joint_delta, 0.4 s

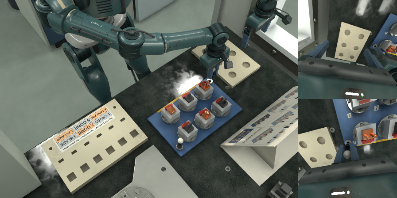R joints 86 -15 -95 46 -95 83 -111, 522 121 81, 8 -1 -100, -13 -99 0, 18. L joints 99 43 -96 71 96 -93 24, 562 302 184, 0 0 -100, -8 -100 0, 110. Torso joints 417. Base. Camera 887 -568 1085, -39 36 -85, 71 71 -2

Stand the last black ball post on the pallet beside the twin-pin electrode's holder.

R474496485487489477496482 L500500500500500500500500 B500500500
